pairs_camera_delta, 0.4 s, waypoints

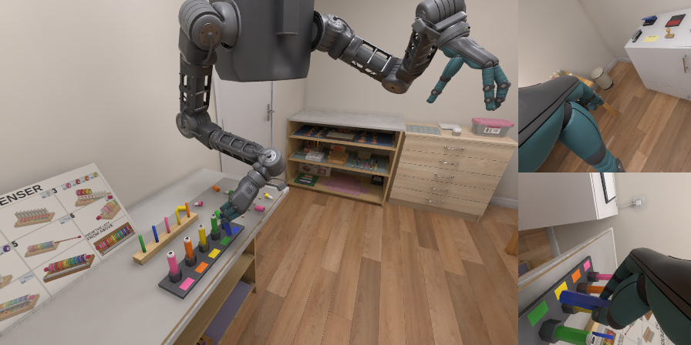R -104 138 715, -67 59 44, -22 42 -88, 6, tips 17 31 125, 16 60 125, 7 45 63, -10 42 56. L 473 -168 550, 1 90 43, -56 -35 75, 96, tips 15 12 123, 21 -106 124, 4 -106 125, -13 -107 122. Base. Camera 570, -1 -90 -43

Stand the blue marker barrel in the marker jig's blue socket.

R: position x=-4 y=-32 z=+76 rotation rx=+2.2 ry=-5.8 rz=+8.4 grip=-5 thumb thumb_x=+2 thumb_y=+16 thumb_z=-5 index index_x=+2 index_y=-15 index_z=-5 middle middle_x=+0 middle_y=-1 middle_z=+0 ring ring_x=+0 ring_y=+1 ring_z=+0 | L: position x=+0 y=+0 z=+0 | base forward=+0 left=+0 turn_left=+0.0
